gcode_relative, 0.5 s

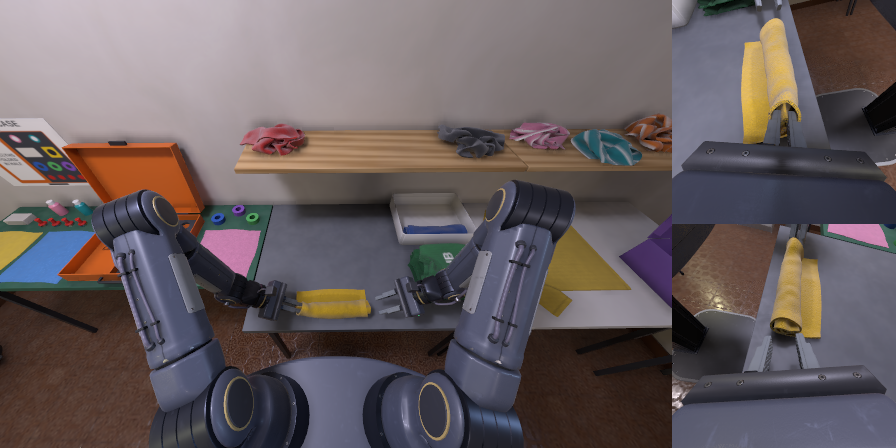R 343 -147 58, 0 77 -64, 96 18 21, 33. L 342 123 35, 0 -77 -64, -97 16 -20, 9. Base. Head 0 48. Camera 52 0 774, 67 0 -74, 0 -100 0

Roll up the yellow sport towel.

T1 G91 G1 X-1.1 Y0.1 Z7.4 A-8.7 B-28.2 C29.7 S39.4
T2 G91 G1 X0.0 Y0.0 Z0.0 A0.0 B0.0 C0.0 S4.4
